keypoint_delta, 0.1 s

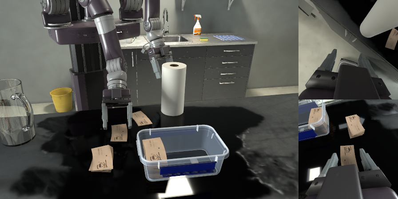R -107 413 681, 6 67 -74, -100 -1 -10, 71. L 73 347 1008, 27 90 -34, -78 0 -62, 71. Camera 445, 0 42 91, 100 0 0

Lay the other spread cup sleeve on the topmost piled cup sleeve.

R500504501501500501501500500 L500500500
